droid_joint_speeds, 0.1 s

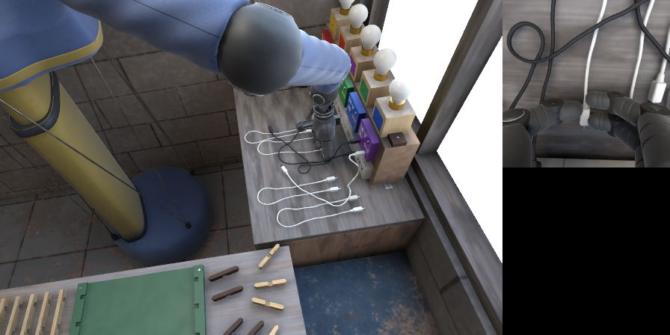R joints 76 53 -117 92 -50 -13 53, 697 -447 783, 6 -2 -100, 28 96 0, 4, tips 0 -16 158, 15 8 160, -15 13 159. Torso joints 908. Camera 297 -1047 1683, 14 57 -81, 93 -36 -10

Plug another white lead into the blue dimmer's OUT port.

[0.02, 0.01, 0.01, 0.03, -0.02, -0.01, 0.01, 1.00, 0.000, 0.000, 0.000, 0.000, 0.000, 0.000, 0.000, 0.000, 0.000, 0.001]
